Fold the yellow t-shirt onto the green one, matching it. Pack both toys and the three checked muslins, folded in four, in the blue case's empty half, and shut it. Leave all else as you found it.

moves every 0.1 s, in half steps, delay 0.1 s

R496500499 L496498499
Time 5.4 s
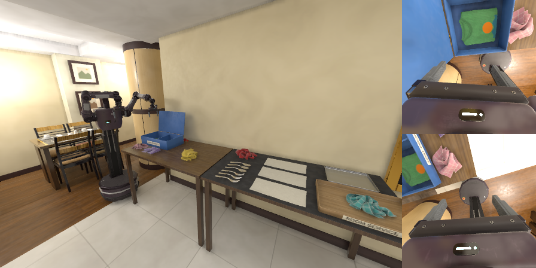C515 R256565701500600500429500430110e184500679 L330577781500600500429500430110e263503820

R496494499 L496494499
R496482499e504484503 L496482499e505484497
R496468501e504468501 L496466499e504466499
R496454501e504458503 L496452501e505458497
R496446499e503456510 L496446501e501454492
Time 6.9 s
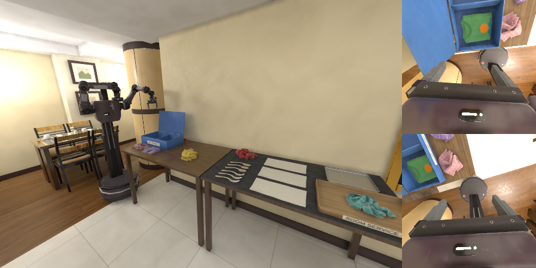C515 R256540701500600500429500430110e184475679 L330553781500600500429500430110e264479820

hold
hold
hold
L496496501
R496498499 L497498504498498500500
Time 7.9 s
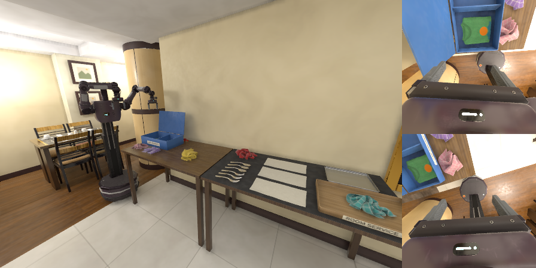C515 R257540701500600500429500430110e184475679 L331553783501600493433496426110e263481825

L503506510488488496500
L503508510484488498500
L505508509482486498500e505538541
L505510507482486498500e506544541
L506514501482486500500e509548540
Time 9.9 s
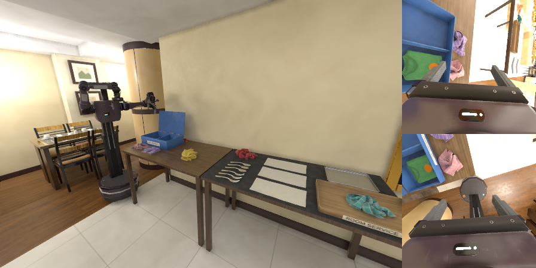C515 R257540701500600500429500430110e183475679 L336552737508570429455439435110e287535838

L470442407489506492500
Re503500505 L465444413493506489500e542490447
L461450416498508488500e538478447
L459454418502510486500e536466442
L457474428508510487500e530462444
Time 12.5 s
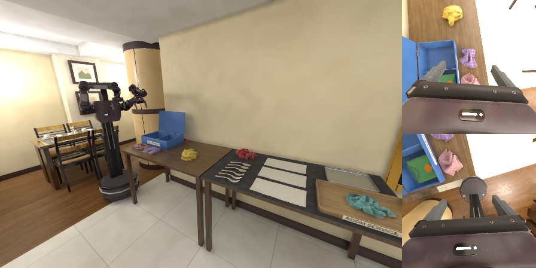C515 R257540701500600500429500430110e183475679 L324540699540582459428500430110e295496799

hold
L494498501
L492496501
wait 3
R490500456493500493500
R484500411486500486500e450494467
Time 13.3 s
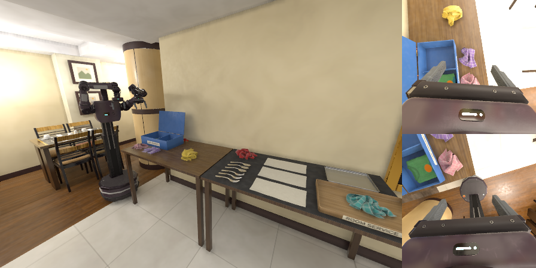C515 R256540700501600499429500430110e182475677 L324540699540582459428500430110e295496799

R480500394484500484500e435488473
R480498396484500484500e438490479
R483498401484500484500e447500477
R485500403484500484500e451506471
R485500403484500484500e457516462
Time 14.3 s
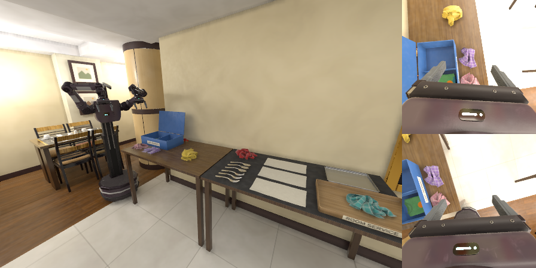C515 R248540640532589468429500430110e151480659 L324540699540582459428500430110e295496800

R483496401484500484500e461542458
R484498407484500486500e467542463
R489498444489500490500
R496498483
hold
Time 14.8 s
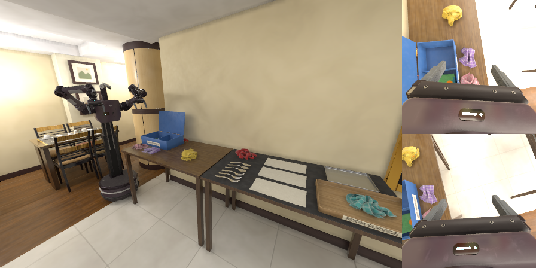C515 R245540621540582459429500430110e143488652 L323540698540582459428500430110e295496800

hold
hold
hold
R496498501
hold
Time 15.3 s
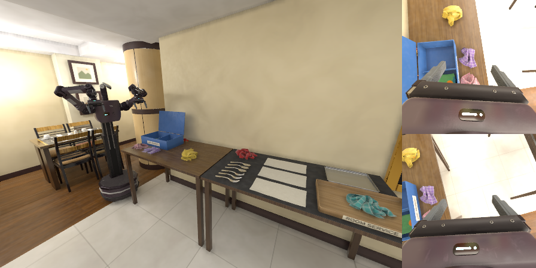C515 R245540622540582459429500430110e143488652 L324540699540582459428500430110e295496800

hold
hold
hold
B500498503
B500494509
B500489515
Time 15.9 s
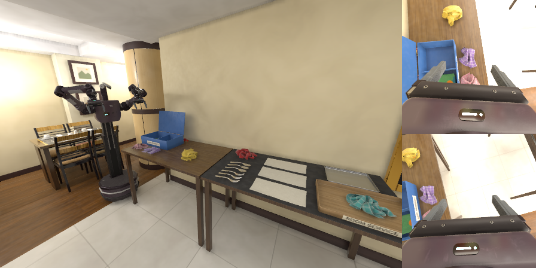C515 R246540622541582459429500429110e143488651 L324540700540582459429500430110e293496800

B500485520
B500481526
B501477532
B501473538
B501470543
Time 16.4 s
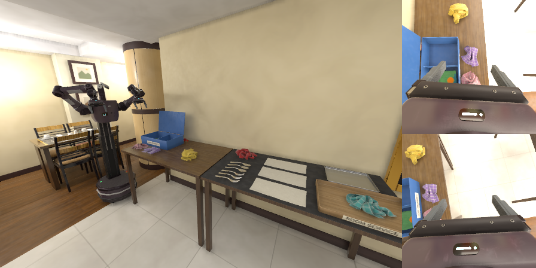C515 R252540622544582464437500423110e147488639 L322540706544582463436500423110e280496804

B501466548
B502462553
B502459558
B502456562
B503454565
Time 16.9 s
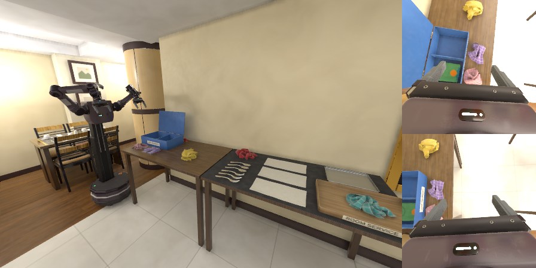C515 R265540623551582473454500411110e160488618 L316540720550582473453500412110e254496807

B503451569
B503449572
B504447575
B504445578
B504444579
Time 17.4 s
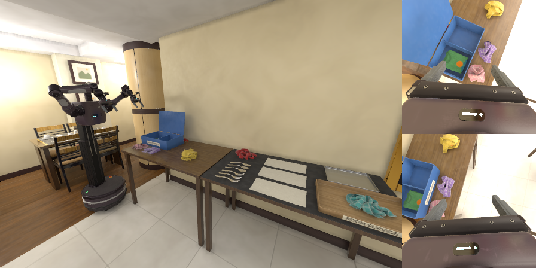C515 R282540629556582489480500402110e183488594 L304540736556582488480500402110e220496803

B504443581
B504442582
B504441582
B504441583
B504442583
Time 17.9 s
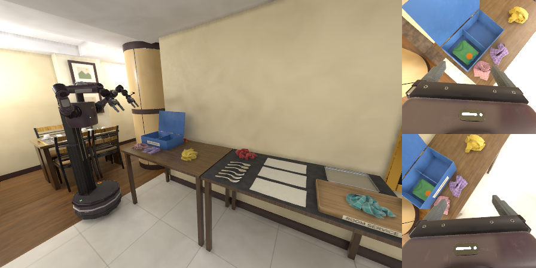C515 R298540640557582507512500401110e215488577 L285540750557582506511500401110e185496786

B504442582
B504442581
B504444579
B504446577
B504447575
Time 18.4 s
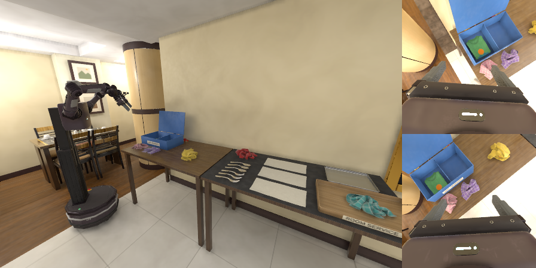C515 R310540656552582524542500409110e251488571 L264540756552582524542500409110e157496760

B503449572
B503452569
B503454566
B502456561
B501459557
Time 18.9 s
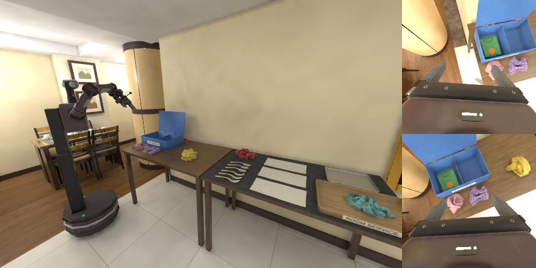C515 R315540673544582537565500424110e281488574 L244540757544582537565500424110e141496733

B502463552
B502466548
B501470543
B501474537
B501477532
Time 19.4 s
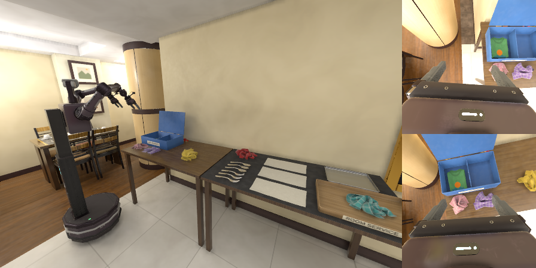C515 R317540686535582545579500439110e300488581 L230540754535582545579500438110e134496712

B500481526
B500486520
B500490514
B500494509
hold
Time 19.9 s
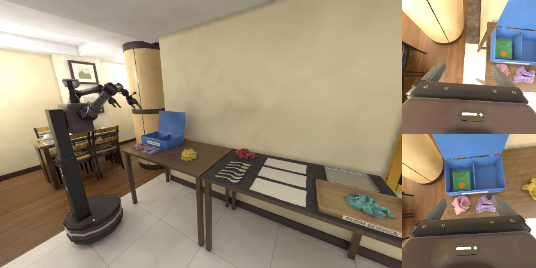C515 R317540690532582548583500444110e308488584 L226540752532582547583500444110e132496703

L496500499 B501497500
B502492499
B503487500
B503482500
B504477500
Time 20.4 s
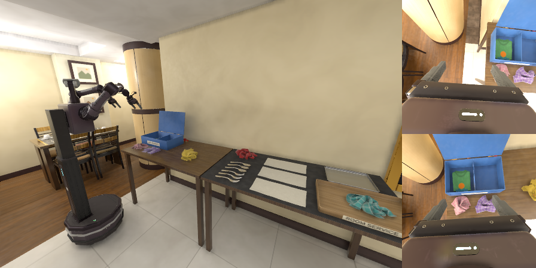C515 R319540690532582548583500444110e313488582 L228540751532582547583499444110e138496701

B506473500
B507469500
B508465500
B509461500
B510457499
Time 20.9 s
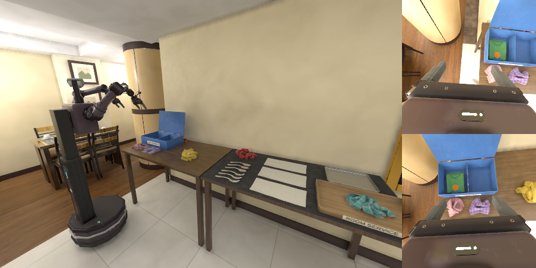C515 R336540683532582548583500444110e330488576 L245540744532582547583500444110e155496695

B510453499
B511450500
B512446500
B513444500
B513442500
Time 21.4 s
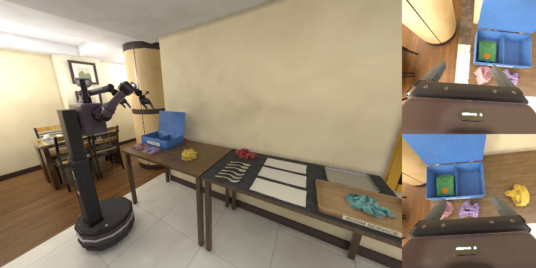C515 R363540672532582548583500444110e357488565 L272540734532582547583500444110e182496684

B513439500
B514437500
B515436500
B515435499
B514434499
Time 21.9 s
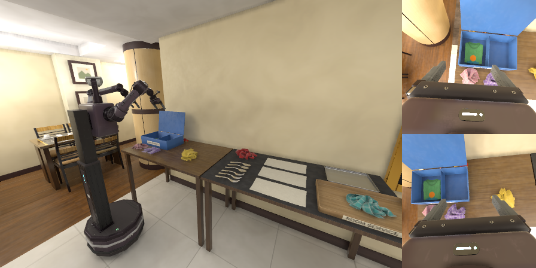C515 R396540659532582548583500444110e391488551 L305540721532582547583500444110e216496671

B514434500
B515434500
B515434500
B515434500
B514435500
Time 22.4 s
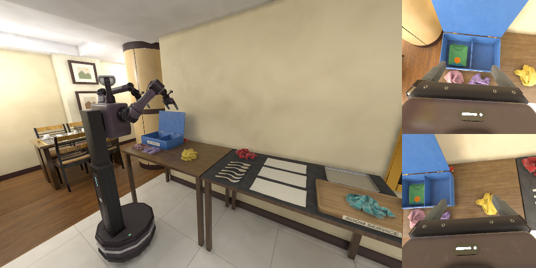C515 R432540645532582548583500444110e426488537 L341540707532582547583500444110e252496657

B514437499
B514438499
B513440500
B513443500
R496498497 B512445500
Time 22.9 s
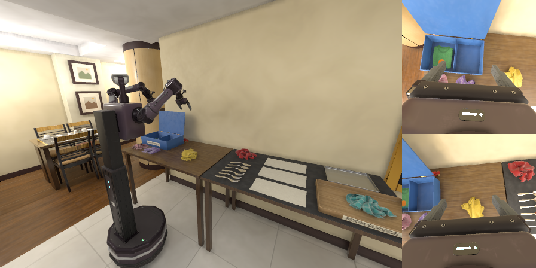C515 R466540631532582548583500444110e459488524 L375540693532582547583500444110e284496644

B511448500
B511452500
B511455500
B509458500
B508463500
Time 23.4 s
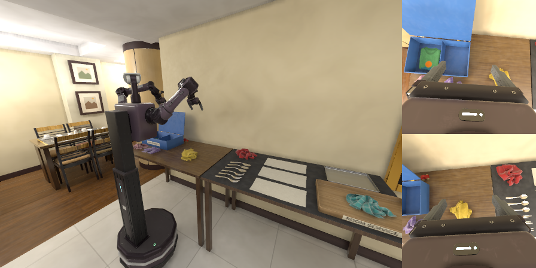C515 R492540621532582548583500444110e484488514 L401540683532582547583500444110e310496634

B507467500
B507471500
B506475500
B504480500
B503485500
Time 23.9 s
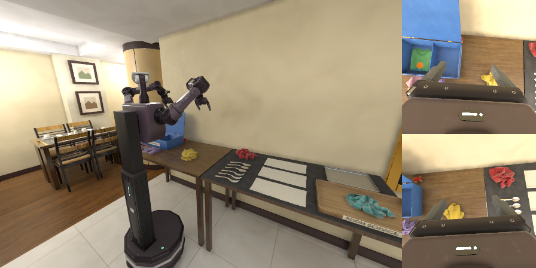C515 R508540614532582548583500444110e499488508 L417540677532582547583500444110e324496628

B502490500
B501494500
hold
hold
hold
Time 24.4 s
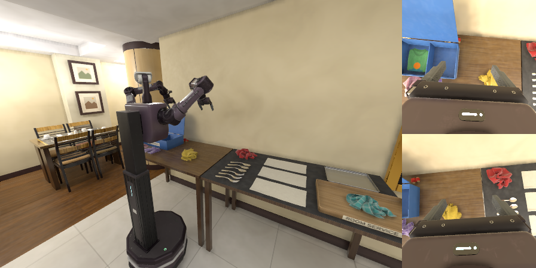C515 R511540613532582548583500444110e502488507 L420540675532582547583500444110e327496627

hold
hold
hold
hold
hold
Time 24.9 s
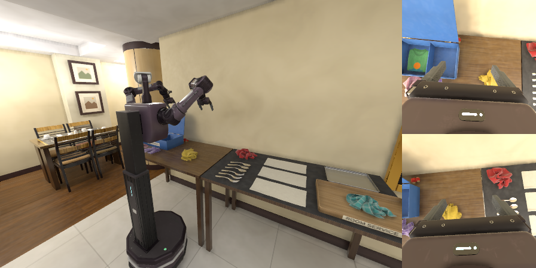C515 R511540613532582548583500444110e502488507 L420540675532582547583500444110e327496627

hold
R490520499494486499500 L504520488499514506500e502500500
R482542498488472498500 L509542481498528512500e501504504
R482550498486468496500 L509550479498532514500e505508509
R482548498486468496500 L509550479496532514500
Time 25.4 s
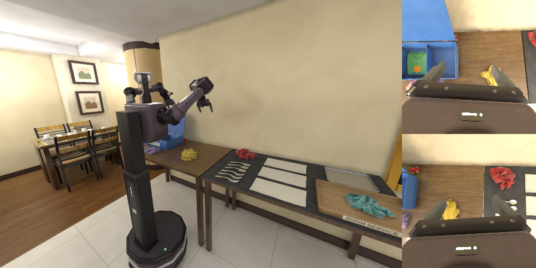C515 R508547613526585546591495459110e503490508 L422547672533585541572505431110e327497627

R480548497486466498500e516520516 L509548477496532514500
R480548497486466498500e520526519 L507548477498532514500
R482548496486468496500 L507548477498532514500
R482548496486468496500 L507548479496532514500
R480548495486468498500 L507548479496532514500
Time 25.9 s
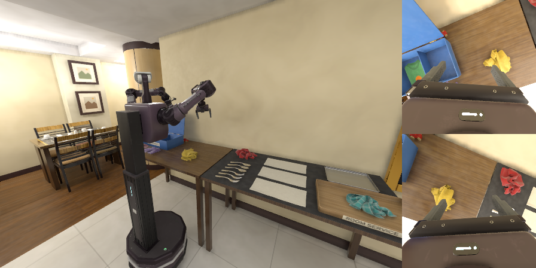C515 R503561613514590540599489491110e507494511 L424561667532591528546511412110e329500630

R480548495486468498500 L507548479498532514500
R482548498486468498500 L505548478498532514500
R482548496486468496500 L505546478496532514500e529498508
R480548495486468496500 L507546479496532514500
R482546496486468498500 L507546479498532514500
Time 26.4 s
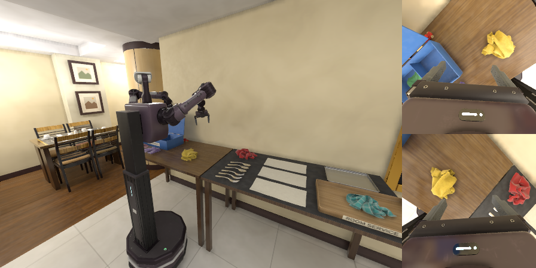C515 R498575613505595530596487524110e508497518 L426575661526595516514512402110e336500633

R482546496486468498500 L505548478498532514500
R482548496486468496500e501516540 L505548478496532514500
R482548496486468496500 L505548478496532514500
R482546496486468498500 L507546481498532514500
R483546494486468498500 L505546480498532514500
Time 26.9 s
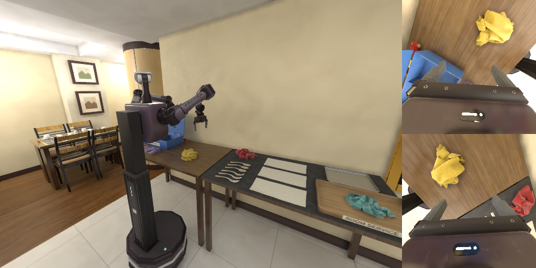C515 R494589612500598518583490554110e507500528 L428589656516598506481509402110e346501636

R485548494486468496500e492518545 L505548478498532514500
R485546494486468496500e494526548 L505546478498532514500
R484546496486468496500e489524549 L505546480498530514500e549522511
R484546496486468496500 L504546482496530514500e548532515
R484542496488470498500e486520546 L504544482496530512500e549526509
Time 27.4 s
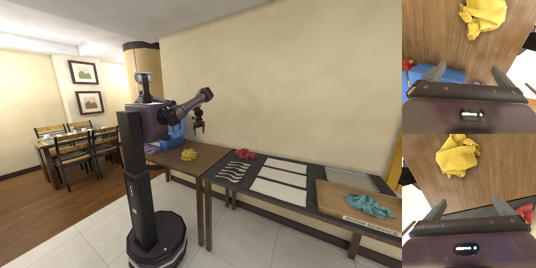C515 R489604612500600502560498580110e504504540 L430604651502600500449501414110e358506638

R490526497492482499500e494518529 L502526488499518508500e534512503
hold
hold
hold
R498498498
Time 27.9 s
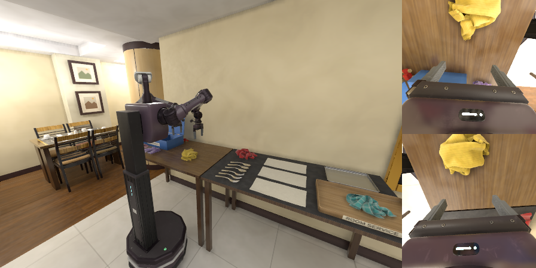C515 R489606611500600500555500583110e504506543 L430606650500600500445500417110e362507638

hold
L498500500
L498500502
hold
hold
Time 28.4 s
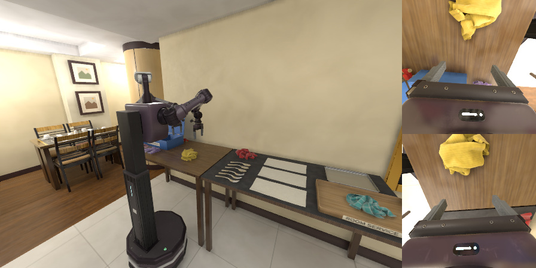C515 R489606611500600500556500583110e504506544 L430606651500600500445500416110e362507638

hold
L511538493500502500494
L521576491500502500487
L525590491
L528588490500500498481e543566512
L526588489e543570508
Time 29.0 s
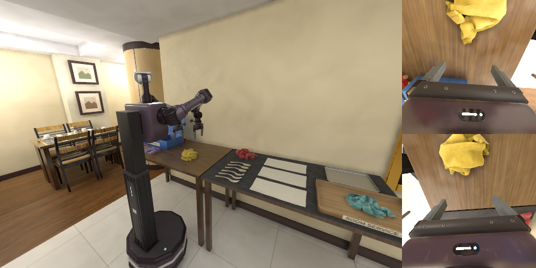C515 R489606611500600500556500583110e504506544 L435622649499600500444499417107e370519641

L524586489502500500485
L524586489
L524580489
L513548494500500498500
L502514498
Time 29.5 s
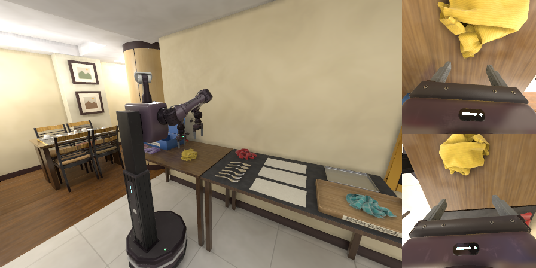C515 R489606611500600500556500583110e504506543 L442646646499600500444499417085e381534640

L498498500
hold
hold
hold
L503526496
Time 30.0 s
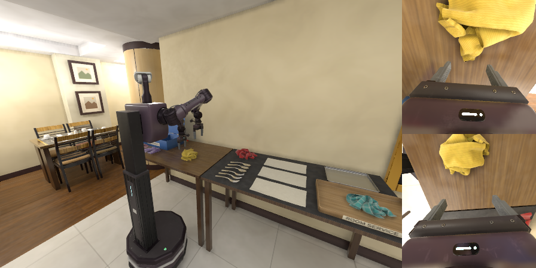C515 R489606611500600500556500583110e504506543 L442646647500600500444500417085e381534640

L505554493
L503564490
L503558492e515552490
L501540494e509546493
L499518496e507522495
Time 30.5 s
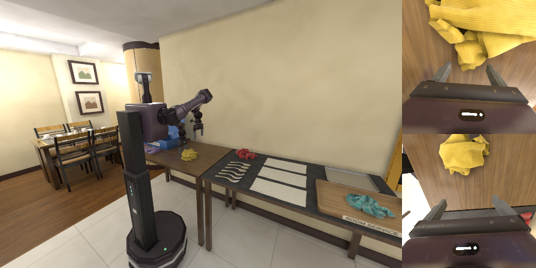C515 R489606611500600500556500583110e504506543 L443661645500600500444500417085e384546638

L498508498
L498506498
L498504498
hold
hold
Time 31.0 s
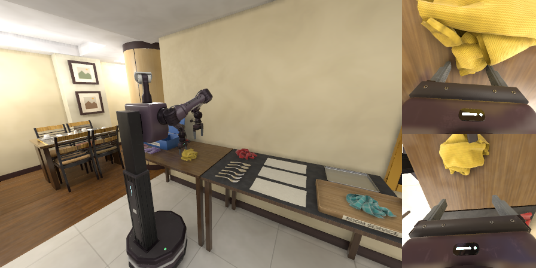C515 R489606611500600500556500583110e504506543 L443663645500600500444500417085e385547638

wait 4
L498496498
hold
hold
hold
L496504499
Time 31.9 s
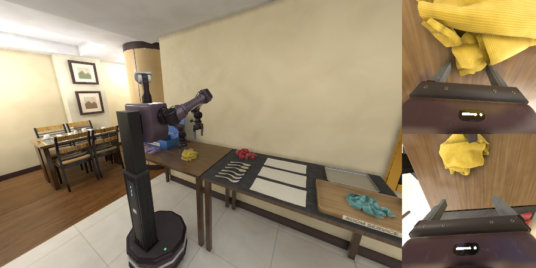C515 R489606611500600500556500583110e504506543 L443663645500600500444500417085e385546638

L498508500
L498506498
hold
hold
L498502498500500500486
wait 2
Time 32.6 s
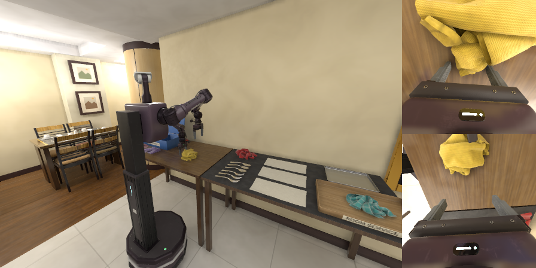C515 R489606611500600500556500583110e504506544 L443664645500600500444500417085e385547638

hold
hold
L498502498
L498502498500500500486
hold
